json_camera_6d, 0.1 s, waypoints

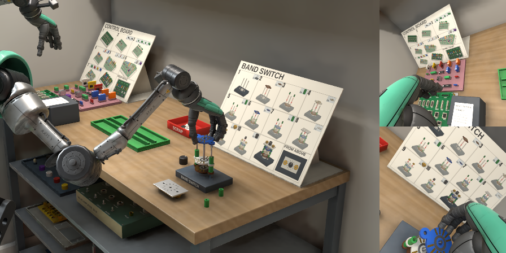R 41 30 1519, 0 94 35, 80 -21 56, 45, tips 16 16 124, 22 76 126, 4 76 126, -13 70 122, -28 72 109. L -483 -265 1868, -1 94 34, -32 32 -89, 96, tips 15 12 123, 21 -106 124, 4 -106 125, -13 -107 122, -28 -104 102. Base. Camera 1525, 1 -94 -34
{"right": {"position": [0.041, 0.030, 1.519], "rotation": [-0.600, -0.281, 0.749, 0.800, -0.214, 0.561], "gripper": 0.045, "thumb": [0.016, 0.016, 0.124], "index": [0.022, 0.076, 0.126], "middle": [0.004, 0.076, 0.126], "ring": [-0.013, 0.070, 0.122], "little": [-0.028, 0.072, 0.109]}, "left": {"position": [-0.483, -0.265, 1.868], "rotation": [0.948, 0.117, -0.295, -0.317, 0.323, -0.892], "gripper": 0.096, "thumb": [0.015, 0.012, 0.123], "index": [0.021, -0.106, 0.124], "middle": [0.004, -0.106, 0.125], "ring": [-0.013, -0.107, 0.122], "little": [-0.028, -0.104, 0.102]}, "base": [0.000, 0.000, 0.000]}

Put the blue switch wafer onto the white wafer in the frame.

{"right": {"position": [0.041, 0.032, 1.519], "rotation": [-0.604, -0.273, 0.749, 0.797, -0.211, 0.566], "gripper": 0.031, "thumb": [0.015, 0.028, 0.123], "index": [0.021, 0.069, 0.125], "middle": [0.004, 0.072, 0.125], "ring": [-0.013, 0.070, 0.122], "little": [-0.028, 0.072, 0.109]}, "left": {"position": [-0.483, -0.265, 1.868], "rotation": [0.948, 0.117, -0.295, -0.317, 0.323, -0.892], "gripper": 0.096, "thumb": [0.015, 0.012, 0.123], "index": [0.021, -0.106, 0.124], "middle": [0.004, -0.106, 0.125], "ring": [-0.013, -0.107, 0.122], "little": [-0.028, -0.104, 0.102]}, "base": [0.000, 0.000, 0.000]}
